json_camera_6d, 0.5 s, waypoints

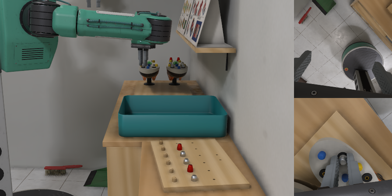R -18 -167 1746, 0 97 24, -82 -14 56, 15. L -299 -518 2033, 0 97 24, 55 20 -81, 110. Base. Camera 431, 0 -97 -24
{"right": {"position": [-0.018, -0.167, 1.746], "rotation": [-0.573, 0.194, -0.796, -0.820, -0.140, 0.555], "gripper": 0.015}, "left": {"position": [-0.299, -0.518, 2.033], "rotation": [0.836, -0.133, 0.532, 0.548, 0.202, -0.812], "gripper": 0.110}, "base": [0.000, 0.000, 0.000]}

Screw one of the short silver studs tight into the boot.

{"right": {"position": [-0.018, -0.166, 1.746], "rotation": [-0.835, 0.127, -0.536, -0.551, -0.203, 0.809], "gripper": 0.000}, "left": {"position": [-0.299, -0.518, 2.033], "rotation": [0.836, -0.134, 0.532, 0.548, 0.203, -0.811], "gripper": 0.110}, "base": [0.000, 0.000, 0.000]}
